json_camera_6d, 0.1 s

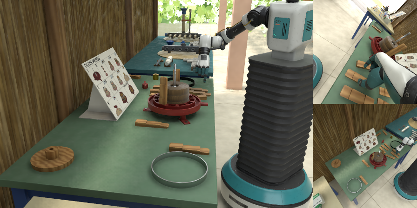R 277 -142 1655, 0 93 36, -20 35 -91, 27, tips 15 18 125, 15 75 126, 6 44 74, -10 40 66, -22 39 59. Base. Camera 560, 0 -93 -36
{"arm": {"position": [0.277, -0.142, 1.655], "rotation": [0.979, 0.069, -0.192, -0.204, 0.350, -0.914], "gripper": 0.027, "thumb": [0.015, 0.018, 0.125], "index": [0.015, 0.075, 0.126], "middle": [0.006, 0.044, 0.074], "ring": [-0.010, 0.040, 0.066], "little": [-0.022, 0.039, 0.059]}, "base": [0.000, 0.000, 0.000]}

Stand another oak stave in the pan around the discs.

{"arm": {"position": [0.273, -0.141, 1.657], "rotation": [0.979, 0.066, -0.193, -0.204, 0.351, -0.914], "gripper": 0.027, "thumb": [0.015, 0.017, 0.125], "index": [0.015, 0.076, 0.126], "middle": [0.006, 0.044, 0.074], "ring": [-0.010, 0.040, 0.066], "little": [-0.021, 0.039, 0.060]}, "base": [0.001, -0.001, 0.001]}
